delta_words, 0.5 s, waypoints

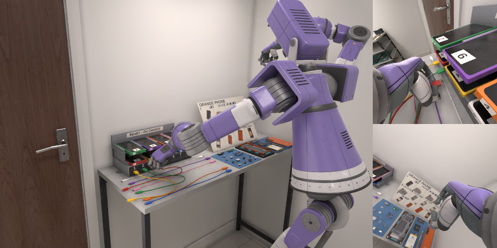R 432 97 1486, 0 100 0, -63 0 77, 11, tips 17 28 106, 17 66 108, 6 43 74, -10 40 66. L -132 548 1186, -20 94 28, 79 -2 61, 4, tips 18 -33 107, 18 -59 109, 7 -45 63, -10 -42 56. Base. Camera 1428, 0 27 96, 100 -1 0

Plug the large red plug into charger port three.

R right 0 open 1t500500499i500500500m500500500r500500501 L left 6 down 16 away 3 ccw 2 close 4t500492497i502510495m500500500r500500500 B500500500
